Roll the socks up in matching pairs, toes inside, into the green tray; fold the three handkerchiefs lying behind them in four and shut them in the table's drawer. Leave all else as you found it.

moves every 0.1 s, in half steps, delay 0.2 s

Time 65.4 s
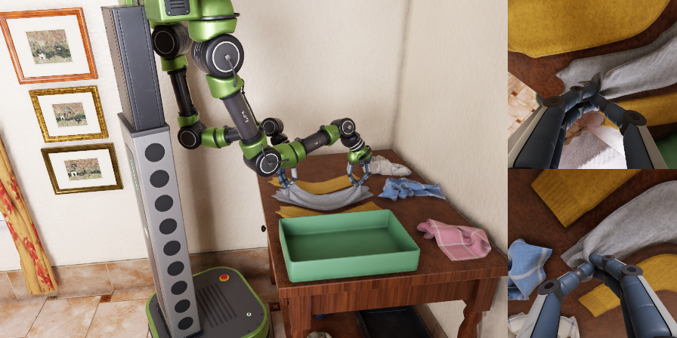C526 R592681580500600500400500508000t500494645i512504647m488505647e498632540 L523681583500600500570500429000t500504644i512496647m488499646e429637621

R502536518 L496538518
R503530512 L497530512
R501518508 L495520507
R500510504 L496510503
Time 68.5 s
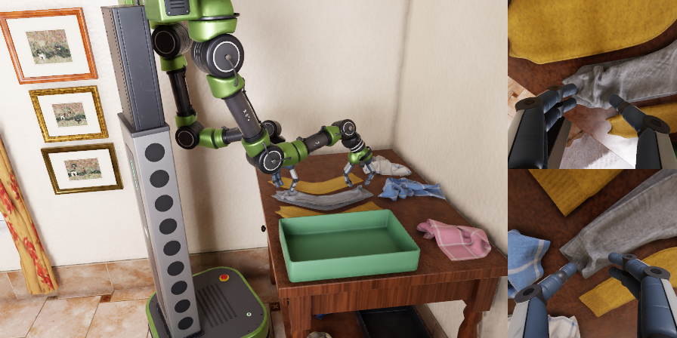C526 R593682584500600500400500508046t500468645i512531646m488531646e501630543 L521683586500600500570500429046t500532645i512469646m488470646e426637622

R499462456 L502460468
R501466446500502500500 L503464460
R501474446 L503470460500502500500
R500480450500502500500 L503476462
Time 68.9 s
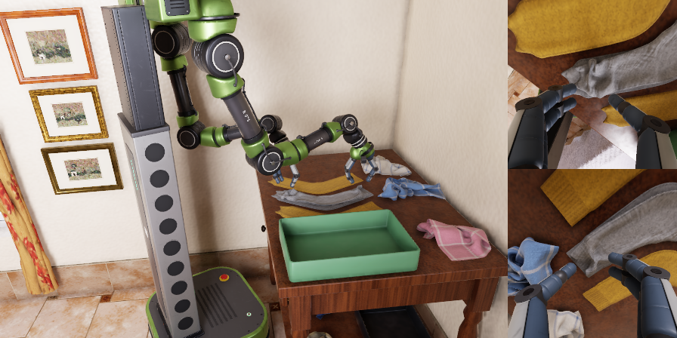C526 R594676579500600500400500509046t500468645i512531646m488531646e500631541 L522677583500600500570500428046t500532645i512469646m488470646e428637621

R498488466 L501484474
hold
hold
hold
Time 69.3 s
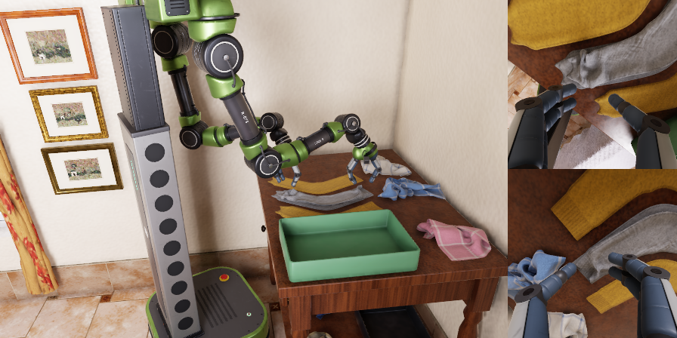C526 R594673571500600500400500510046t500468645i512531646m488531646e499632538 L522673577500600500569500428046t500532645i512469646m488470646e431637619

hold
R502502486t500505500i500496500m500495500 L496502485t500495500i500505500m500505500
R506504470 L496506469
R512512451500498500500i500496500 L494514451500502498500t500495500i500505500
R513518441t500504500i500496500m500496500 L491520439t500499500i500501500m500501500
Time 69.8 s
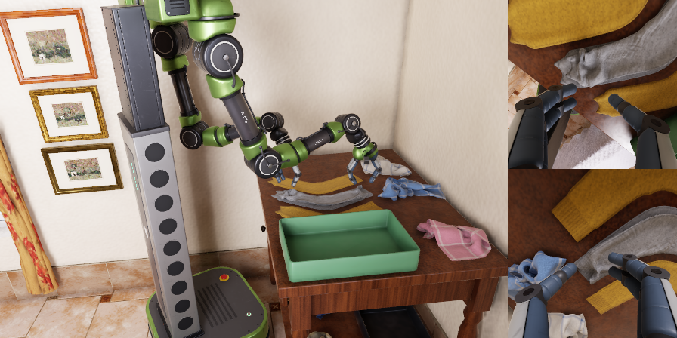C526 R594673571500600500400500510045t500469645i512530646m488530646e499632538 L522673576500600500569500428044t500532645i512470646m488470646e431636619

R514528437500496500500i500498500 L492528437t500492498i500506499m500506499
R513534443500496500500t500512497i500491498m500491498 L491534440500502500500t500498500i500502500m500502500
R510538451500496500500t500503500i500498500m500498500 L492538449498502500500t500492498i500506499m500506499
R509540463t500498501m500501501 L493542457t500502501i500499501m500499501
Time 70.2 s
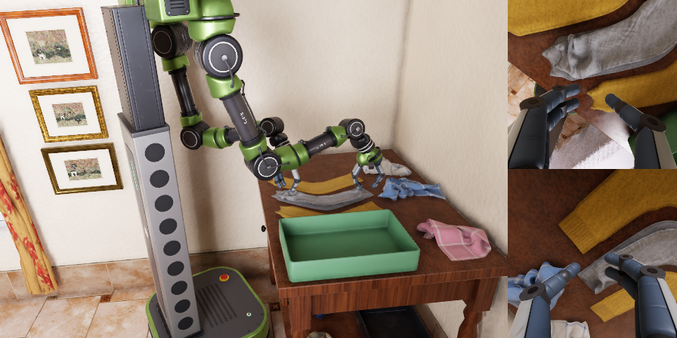C526 R596676563500600500400500509034t500474645i512526646m488525646e498632535 L521676568500600500568500427035t500526645i512475646m488475646e433636617

R506548470 L492548467498502500500t500502501
R505552478 L493552473
R502552486m500501500 L494552483i500499500m500499500
R501546492 L495546489
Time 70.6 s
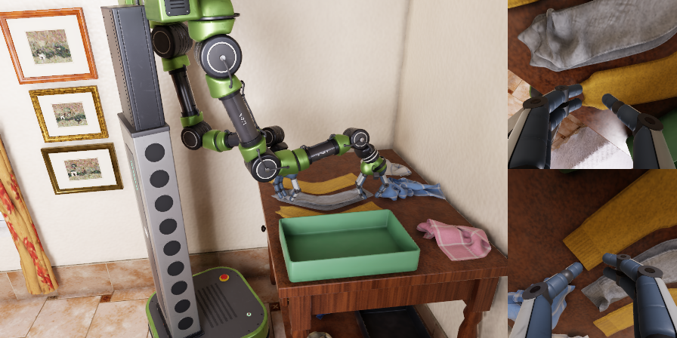C526 R598682556499600500400499507030t500476645i512523646m488523647e498633533 L521682561500600500568500426030t500524645i512477647m488477646e434636616

R498530498 L497532494
R498516500 L496518498
hold
hold
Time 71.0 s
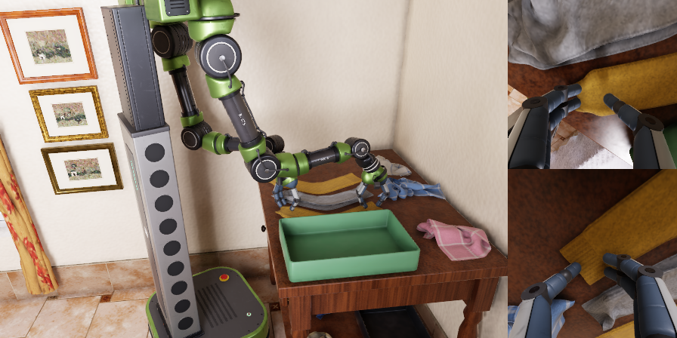C526 R599690554499600500400499507032t500475646i512523646m488524647e498633533 L520690558500600500567500426032t500525646i512476647m488476647e434636615

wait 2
L498500502
R498500500 L498502502
R498504500 L498504500
R498506500 L498506500
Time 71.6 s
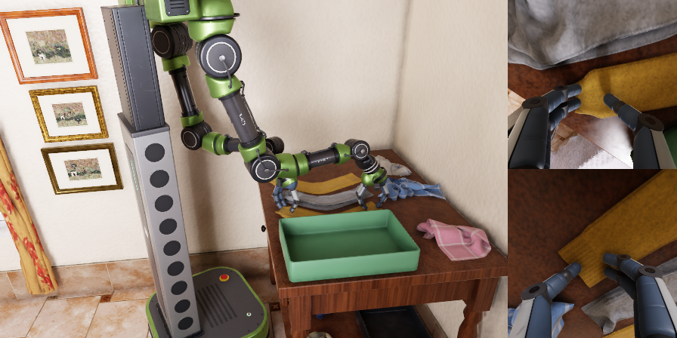C526 R598691554499600500400499507032t500475646i512523646m488524647e498633533 L520691558500600500567500426032t500525646i512476647m488476647e434636615

R498506500 L498506500
R498506500 L498506500
hold
hold
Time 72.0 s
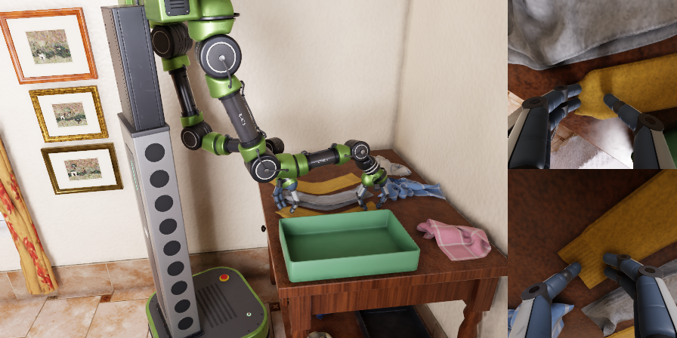C526 R598691554500600500400500507032t500475646i512523646m488524647e498633533 L520692558500600500567500426032t500525645i512476647m488476647e434636615

Ri500501501
L498504502
Rt500499500
hold
R496504502 Lt500501500
Rm500499500
L498502500
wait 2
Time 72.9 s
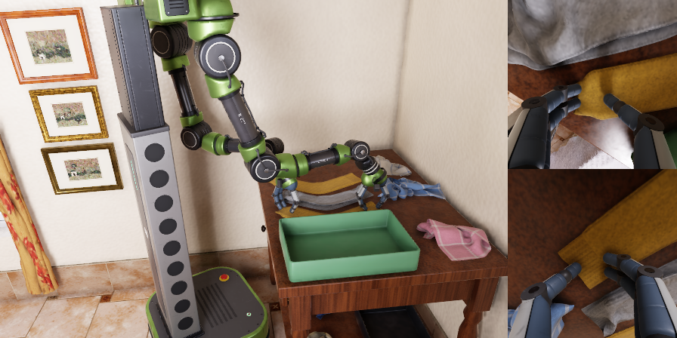C526 R599692554500600500400500507032t500475645i512524647m488524647e498633533 L520692558500600500567500426032t500525645i512476646m488476646e434636615

Rt500503499i500497499m500497499 Lt500496499i500503499m500503499
R494504499t500513496i500490497m500490497 L500504498t500486495i500511497m500511497
R492504501t500522491i500482494m500482494 L502504496t500476490i500519494m500519494
R488502501t500528486i500477491m500477491 L503502494t500472486i500523491m500523491
R488500501t500522489i500480493m500481493 L505500495t500479490i500519493m500519493
R488500501t500513495m500487496 L505500495t500488495
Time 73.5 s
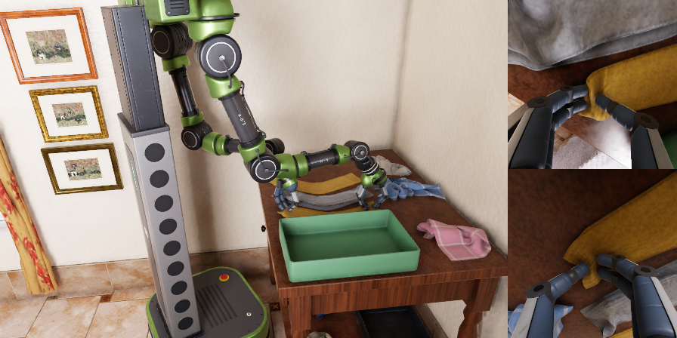C526 R598692554499600500400499507004t500491640i512512643m488512643e497633533 L520692558500600500567500426002t500508639i512489643m488489643e434636615

R488502501t500512495i500487495m500487495 L505502495t500487495i500512496m500514495
R490504501t500514493i500486494m500486494 L503504494t500486494i500513495m500515494
R490506501t500515492i500485493m500484493 L503504494t500485492i500514494m500516493
R490506501 L503506494t500485492i500515494m500517493
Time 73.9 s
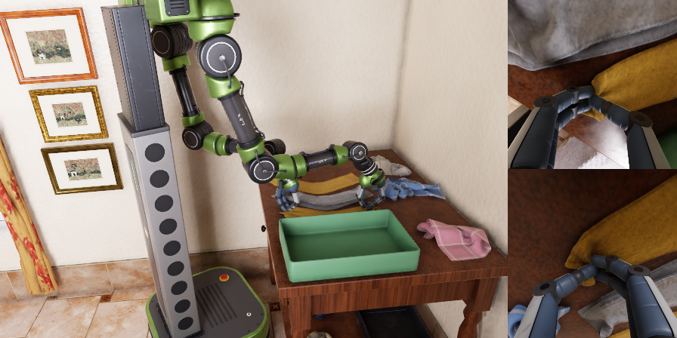C526 R597692554500600500400500507000t500497638i512506642m488507642e496633532 L521693557500600500567500426000t500503638i512493642m488492643e435636614

R488506503 L505506495t500484491i500516493
R488504503i500485493 L505504495
R488504501t500516492 Lm500518492
Rm500484493 Lt500483490i500516492
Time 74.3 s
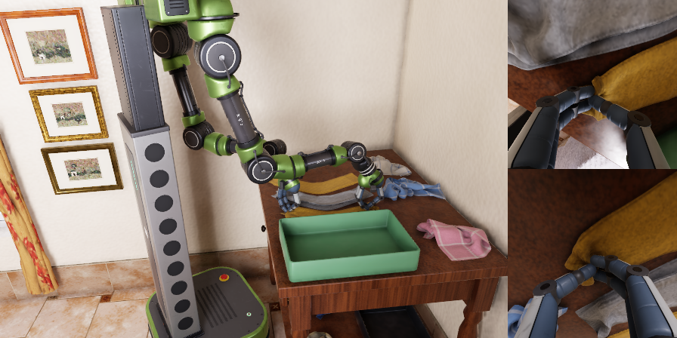C526 R595693554500600500400500507000t500497638i512506643m488507643e495634532 L522692556500600500567499426000t500503639i512494643m488492643e436635614

R494506499 L500504498
Rt500517491i500484492m500483492
R496506500 Lm500518491
R496504500t500517490
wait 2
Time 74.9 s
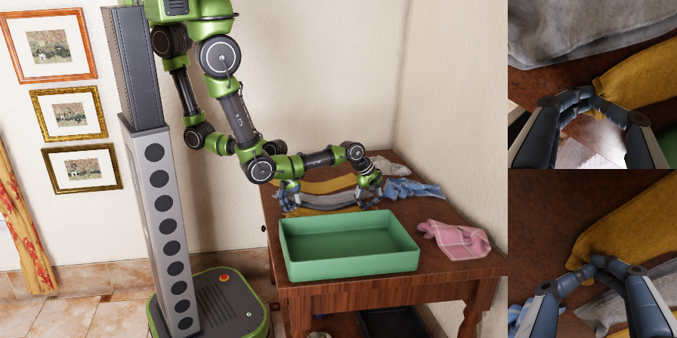C526 R595692554500600500400500507000t500497639i512505643m488507643e494634532 L523692555500600500567500426000t500503639i512494643m488493644e437635613

R496496500 L498496502
R494488499 L498488502498500500500
R496478500 L498478502494500497500
R496468502i500483491m500482491 L498468502492500497500
R496462502 L498462502492500497500
R496460502 L498462502492500499500
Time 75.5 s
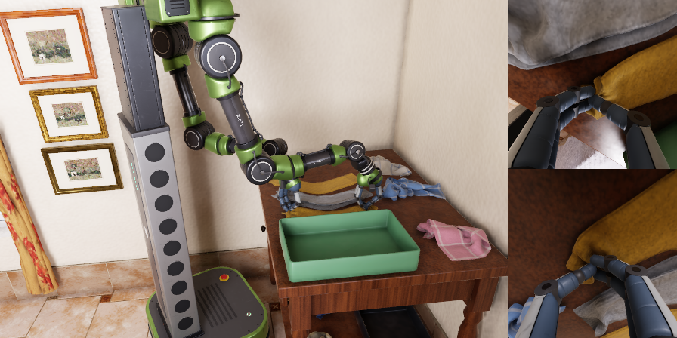C526 R594691554499600500400499507000t500497639i512505644m488507644e494634532 L523691555500600498567498426000t500503639i512495643m488493644e437635613

R498464502 L498464502494500499500
R498468500500498500500 L498470502494500499500
R498478500 L498478500
R498486500
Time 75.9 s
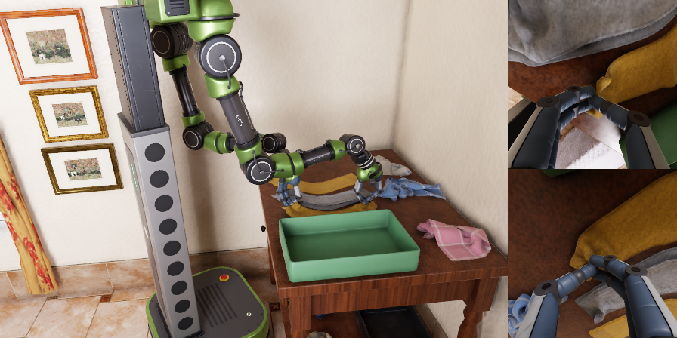C526 R594685554500600500400500507000t500497639i512505644m488507644e494634532 L523685555501600494567495426000t500503639i512495643m488493644e436636614

hold
hold
L498498502
hold
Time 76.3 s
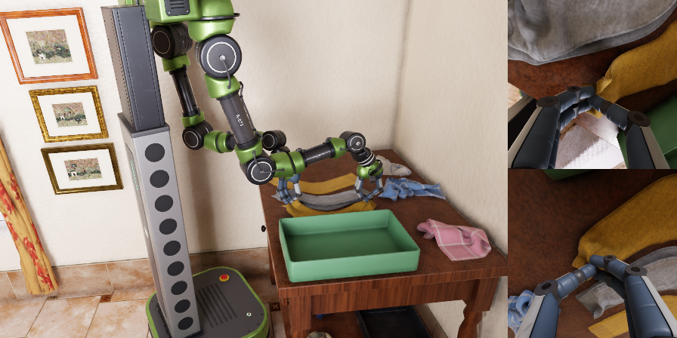C526 R594683554499600500400499506000t500497639i512505643m488507644e494634532 L523683555502600493567494426000t500503639i512495643m488493644e435636615

hold
R498482502 L498484502498500500500
R498466502 L498466504494500499500
R497442506 L497444506490500499500
R497428510500502500500 L497428510488500499500
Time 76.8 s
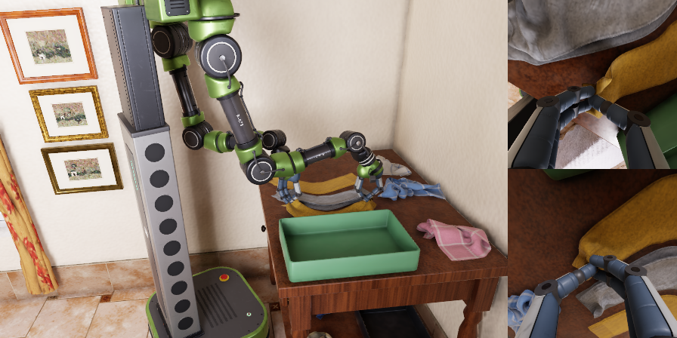C526 R594682554499600500400499506000t500497639i512505643m488507644e494634532 L523682555502600492567493426000t500503639i512495643m488493644e435636615

R496416516 L496418518486500498500
R497412522 L493414523484500498500
R497418528t500517490 L492420529482500498500
R496428534t500517490i500487493 L492430535482500498500
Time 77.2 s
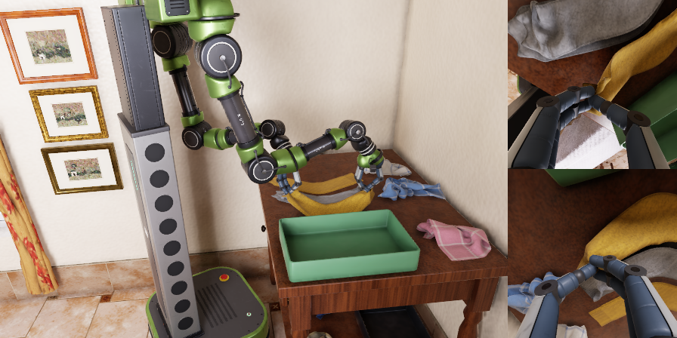C526 R594672556500600500400500507000t500498639i512502642m488507644e495634533 L523672557502599486567488427000t500503639i512495643m488493644e434636616

R495440542 L491444543
R494452552m500481491 L492454551
R492462567500502500500 L492462566502500500500
R490468581 L490468579506500501500
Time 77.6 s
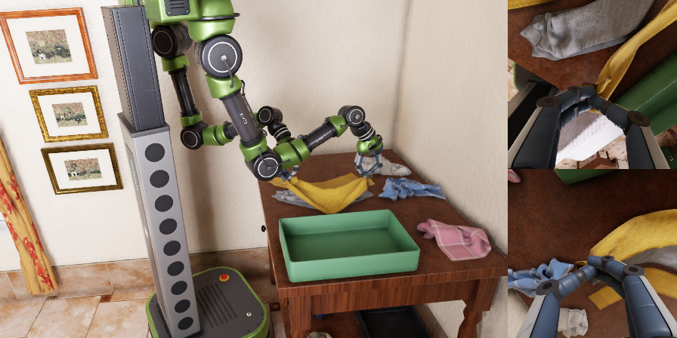C526 R594661561500600500400500507000t500498639i512501642m488507644e499632535 L522661562504597478567481428000t500503639i512495643m488493644e432636618

R491474592t500517490 L489476589510500503500
R489482593 L491484594510500503500
R489492591i500486492m500480490 L491494592512500503500
R489504587 L489504587514500502500
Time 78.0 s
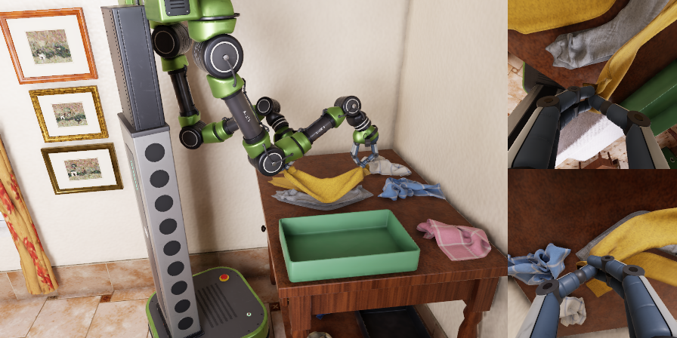C526 R593656573500600500400500508000t500499639i512501642m488507644e502631539 L521656574503598480567483428000t500503639i512495643m488493644e430637620

R490516585 L490516583516502502500
R490526581 L488526579516500502500
R491534577 L491536573516500502500
R492538569 L490540567514500502500
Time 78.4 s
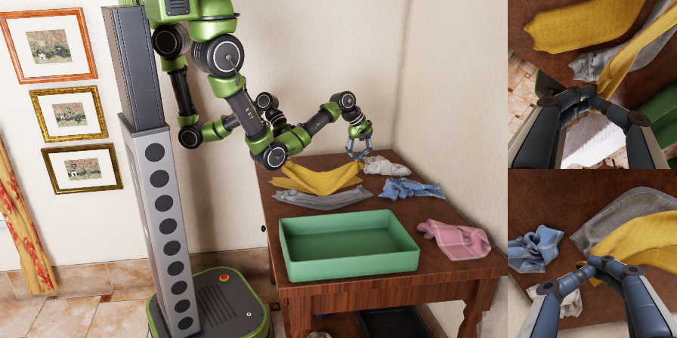C526 R592657587500600500400500508000t500499639i512501642m488507644e504629545 L520657588502599487567489427000t500503639i512495643m488493644e428637622

R491538557 L491540555512500501500
R493532543 L493534543510500501500
R495522528 L497522528
hold
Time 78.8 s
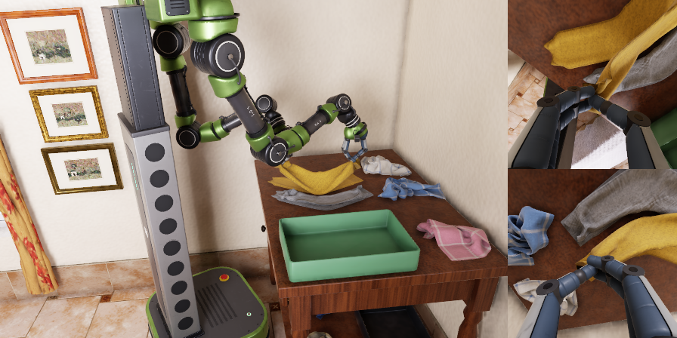C526 R591663597500600500400500508000t500499639i512501642m488507644e505627550 L519663598501600494567495426000t500503639i512495643m488493644e425637623

hold
L498500500
hold
hold
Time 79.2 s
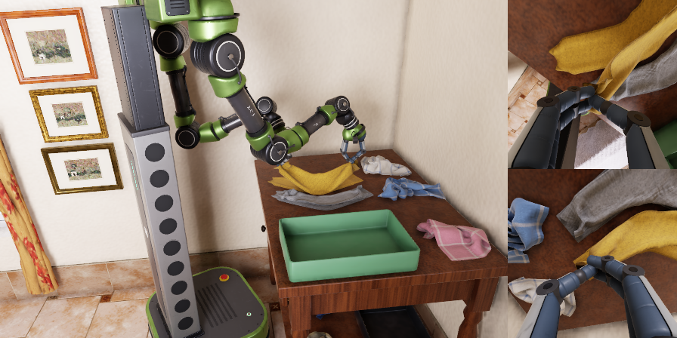C526 R590665600500600500400500508000t500499639i512501642m488507644e505627551 L519665601501600496567497426000t500503639i512495643m488493644e424637623

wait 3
R498498498
hold
hold
R498508502 L498510502502500500500
R499520506 L497522506504500500500
R498534514500498498500 L498536514506500501500
R500544520 L498544520506500501500
R498548530 L499548528
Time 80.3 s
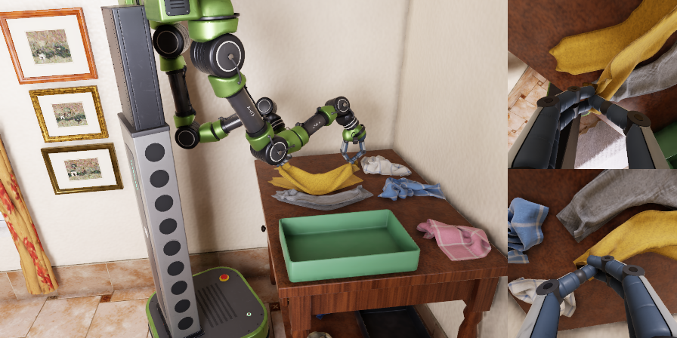C526 R590666600500600500400500508000t500499639i512501642m488507644e505627551 L518667601500600497567497426000t500503639i512495643m488493644e424637623

R500548536 L500546534
R499544542 L499544542
R501542544 L501544544
R501544544 L501546544
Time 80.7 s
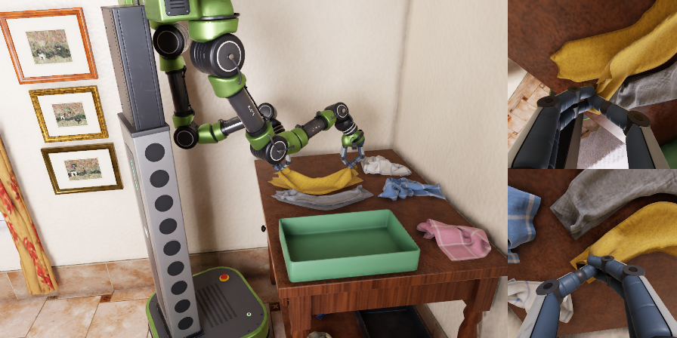C526 R590674604500600500400500507000t500499639i512501642m488507644e505626552 L518674605500600499567500426000t500503639i512495643m488493644e422637623

R499546542 L499546542
R499548538 L499550538
R498548532 L498550534
R499544526 L499546526
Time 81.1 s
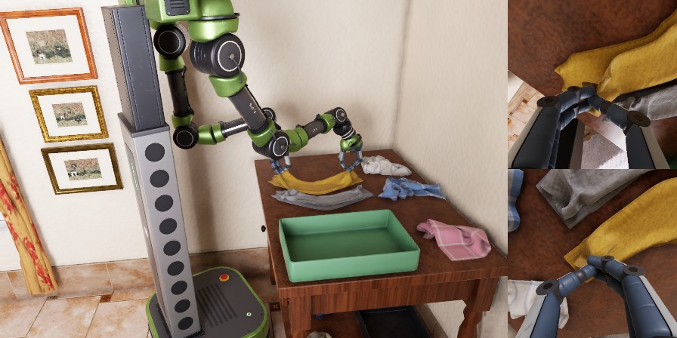C526 R591681611500600500400500507000t500499639i512501642m488507644e507624556 L519681612500600499567499426000t500503639i512495643m488493644e421637624

R499536522 L498538520
R499524512 L498524514
R499512506
hold
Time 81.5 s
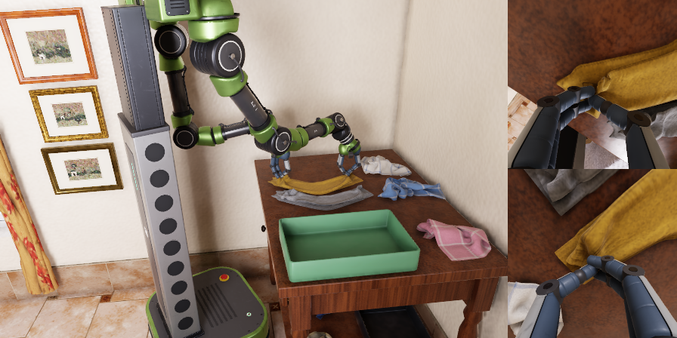C526 R591688616500600500400500507000t500499639i512501642m488507644e509622560 L519688617500600499568499426000t500503639i512495643m488493644e421637624

R498500500
hold
hold
R500500498 L502500504
R502500496 L503500510
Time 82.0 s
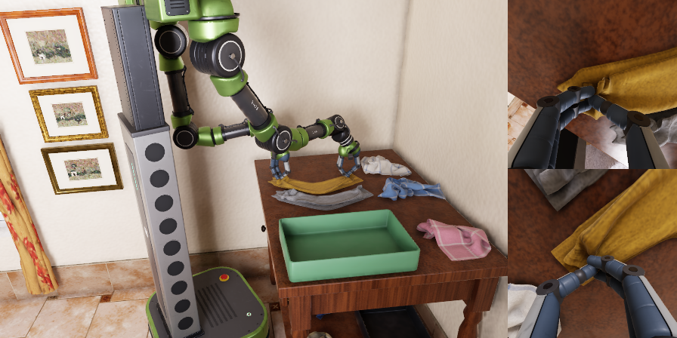C526 R591690617500600500400500507000t500499639i512501642m488507644e509621560 L519690618500600499567499426000t500503639i512495643m488493644e421637624

R505502495 L505504513
R505504495 L503506512
R503504494
hold
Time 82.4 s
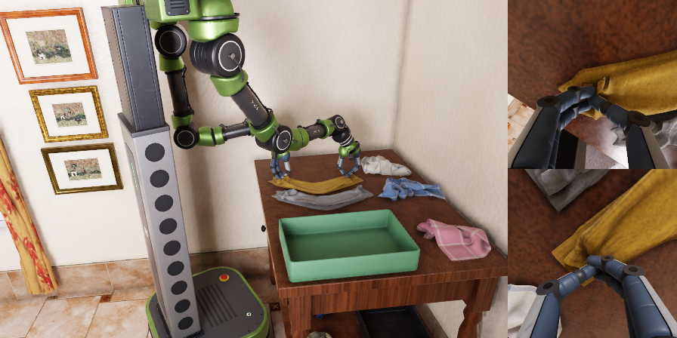C526 R591690616501600500400501507000t500499639i512501642m488507644e510621560 L519690619500600499568499426000t500503639i512495643m488493644e421637624

hold
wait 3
Rt500514492i500489494m500483492 L498498502t500486493i500513494m500516493
R502498498t500504499i500498499m500492497 L496498503t500496500i500504499m500506498
R504498498t500487505i500512503m500506501 L496500503t500511505i500491502m500494502
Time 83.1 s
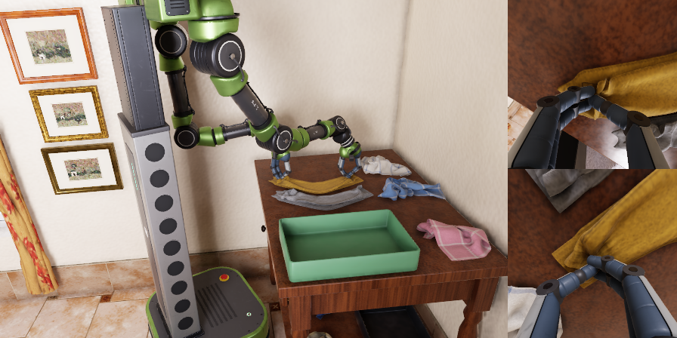C526 R592691616501600500400501507000t500499639i512501642m488507644e510621560 L519691620500600499567499426000t500503639i512495643m488493644e422637624

R506498499t500486506i500512504m500507502 L493500505t500513505i500491502m500493502
R508500499t500478506i500516503m500514502 L493502505t500520505i500484502m500487501
R508498499t500489503i500508502m500507502 L493502505t500510503i500493502m500493502
R508498499t500490501i500510501m500509501 L491502505t500509501i500491501m500491501
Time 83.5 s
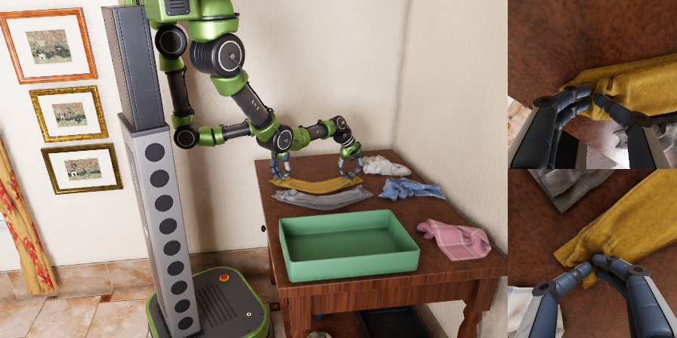C526 R593691616500600500400500507007t500488644i512511646m488512646e510621560 L519691621500600499567499426008t500513644i512488645m488488646e421637624

R506498499t500496500i500505500m500502500 L491502505t500503500i500499500m500498500
R506500499t500491500i500511500m500507500 L491502505t500509500i500494500m500493500
R506500499t500495500i500506500m500502500 L493502505t500505500i500499500m500499500
R508498499t500491499i500512500m500508500 L493500505t500510500i500493500m500493500
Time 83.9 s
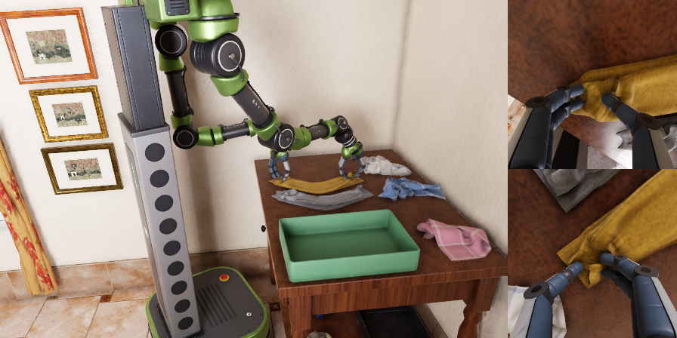C526 R594691616500600500400500507026t500477646i512520647m488520647e512620561 L518691622500600499568499426026t500522645i512480647m488480647e420637624

R508498497i500510500 L493500505t500509500
Rt500498500i500509500m500507500
Rt500502500m500503499 L496502503
Ri500502500m500501500
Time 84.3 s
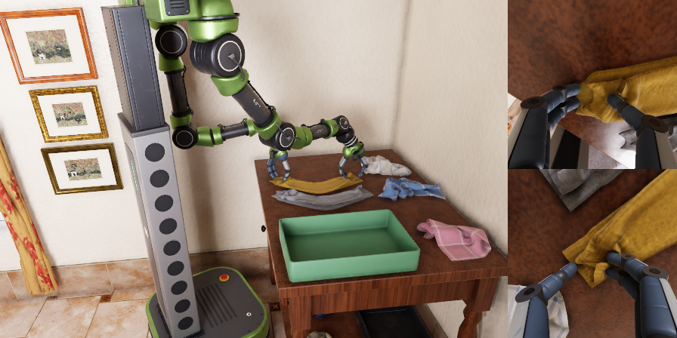C526 R595691616501600500400500507044t500468645i512531646m488527647e513619562 L517691623500600499567499426041t500532645i512474647m488473647e420637623

Rm500499500 Lt500501500
Ri500499500 Lt500499500
Ri500498500 Lt500498500
Ri500497500 Lt500497500
Ri500496500 Lt500497500
Ri500496500 Lt500496500
Ri500496500
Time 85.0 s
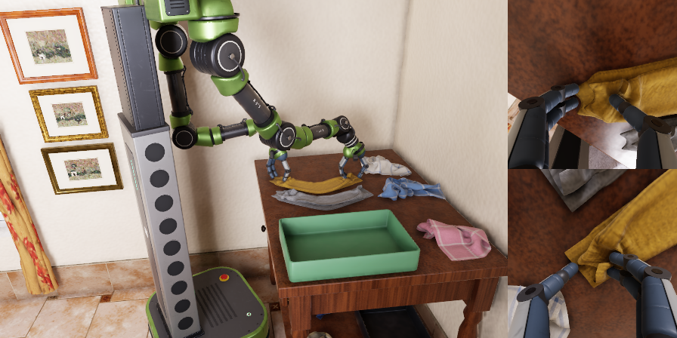C526 R596691615500600500400500507043t500471645i512532646m488528647e513619562 L517691623500600499567499426043t500533645i512472647m488472647e419637623

Rt500503500i500499500m500498500 Lt500497501
Rt500507499i500497499m500495499
Rt500509498i500495499m500493499 Lt500498500
Rt500506499 Lt500498500
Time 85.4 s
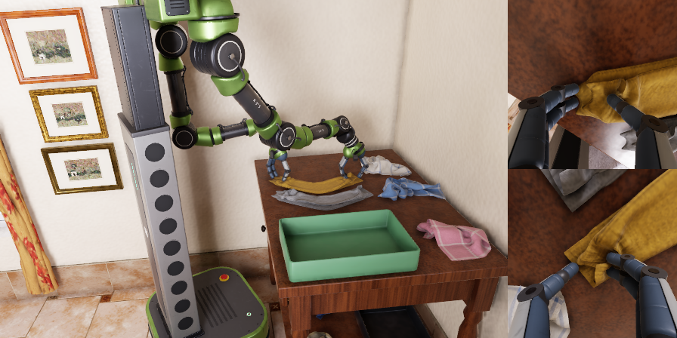C526 R596691615500600500400500507039t500472645i512528646m488527647e513619562 L517691623500600499567499426040t500530646i512472647m488472647e419637623

hold
Rm500498500
Lt500501500i500498500m500498500
R498488500t500498500i500500501m500501500 L498498500
R498472498t500494501i500503501m500505501 L498494500502498500500t500502500i500498500
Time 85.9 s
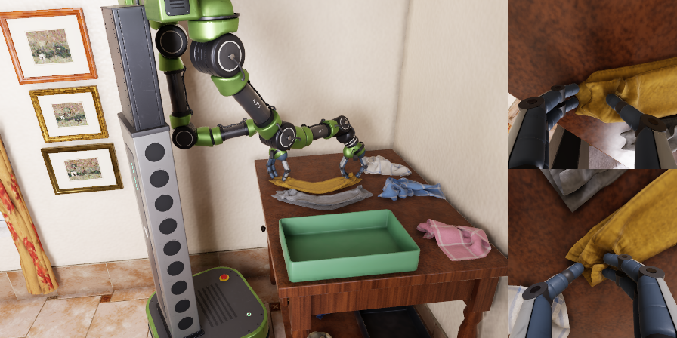C526 R596691615500600500400500507027t500479644i512524646m488521646e513619562 L517691623500600499567499426039t500529646i512472647m488472647e419637623

R498454496t500491501i500506501m500508501 L498488498
R501438494t500492501m500508500 L498484498502496500500t500502500
R499434488m500505500 L498480498502494500500
R500436484500502500500 L500478498502492500500
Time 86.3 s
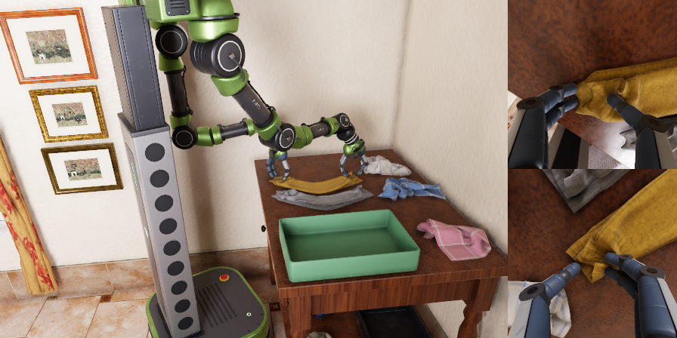C526 R596687615501600500400501507037t500473645i512527647m488526647e512619561 L517691623500600500568500427043t500530646i512470647m488470647e419637623

R499442478 L500478498500492500500
R498448469500504502500 L500480500500492500500
R495452461500504502500 L498482500500490500500
R494456453500506502500 L498486500502490500500
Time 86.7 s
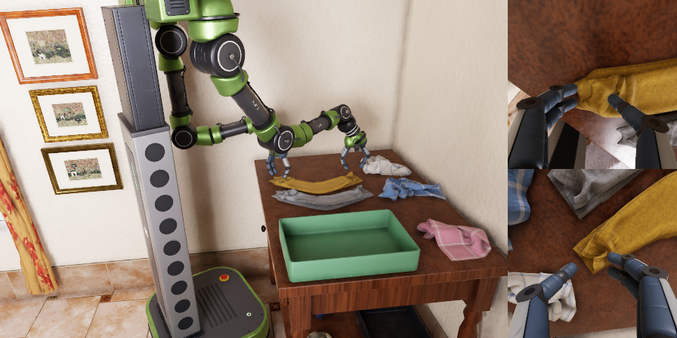C526 R596677613501600500400501508043t500469645i512530647m488529646e511621559 L517687623500600500571500429044t500531646i512470647m488470647e419637623

R491458442500506500500 L498488498500488500500
R490460434500506500500 L498488498500488500500
R487462426500506500500 L497488496500488500500
R486464418500506500500 L497490496500488500500
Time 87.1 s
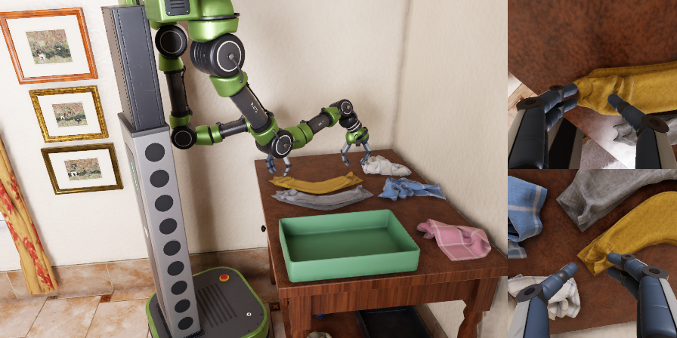C526 R595670606500600500401500511043t500469645i512530647m488530646e510623556 L517685623500600500575500433044t500531646i512470647m488470647e418637623

R483468409500506500500 L497492496500488500500
R480472401 L497492496500486500500
R479476393498506500500 L497492496500486500500
R478478384 L497492496500488500500
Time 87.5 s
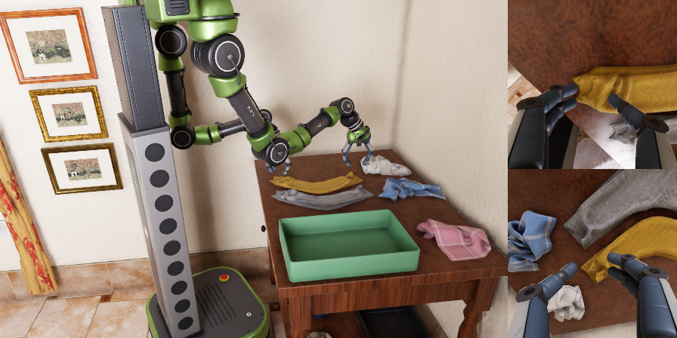C526 R593665593500600501401500514043t500469645i512530647m488530646e506627549 L517684622500600500579500438044t500531646i512470647m488470647e417637623

R477480376498506502500 L497494496500488500500
R476484370500506502500 L497494496500488500500
R475486372 L497496494500488500500
R475490378500504500500 L497496494500490500500
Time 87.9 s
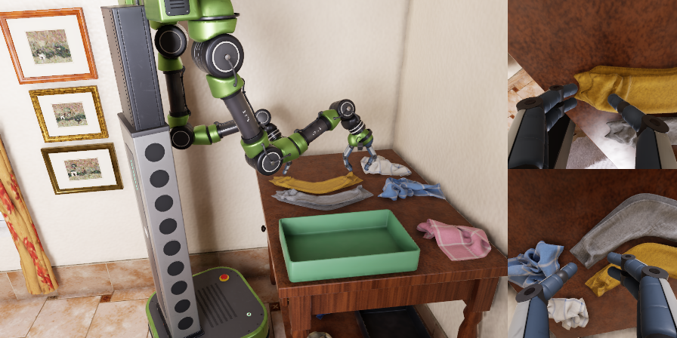C526 R590662575500600500401500517043t500469645i512530647m488530646e500631541 L516683622500600500583500444044t500531646i512470647m488470647e416637623

R477494394500504500500 L497498496502492500500
R481496411 L496498498500492500500
R487498440
R492498467498502500500
